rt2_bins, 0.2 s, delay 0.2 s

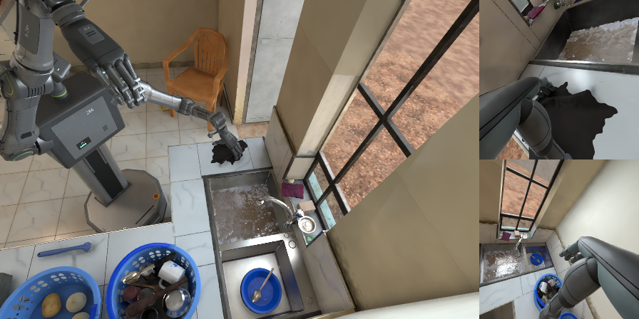R 590 -20 1659, 0 0 -100, 100 0 0, 114, tips 18 -13 147, 25 124 148, 5 125 149, -15 125 145, -33 123 122. L 590 501 822, -19 -4 -98, -97 -11 20, 114, tips 18 33 136, 25 -143 135, 4 -143 137, -15 -144 132, -34 -139 110. Camera 1111 -315 2103, -26 52 -81, 83 55 8

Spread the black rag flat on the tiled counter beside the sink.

0 128 128 128 128 128 128 0 128 128 128 128 128 128 128 128 128 128 128 128 128 128 128 133 125 128 128 129 137 0 128 128 128 128 128 128 128 128 128 128 128 128 128 128 128
